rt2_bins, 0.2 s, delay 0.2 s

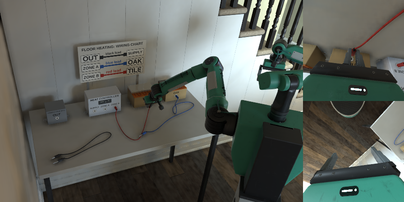R 502 6 393, 0 0 -100, 0 100 0, 110. L 487 702 48, 38 32 -87, -64 77 0, 13. Base. Camera -1143 284 1226, 80 20 -56, 28 -96 6

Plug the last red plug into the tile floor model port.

0 128 128 128 128 128 128 0 134 133 128 128 128 128 254 128 128 128
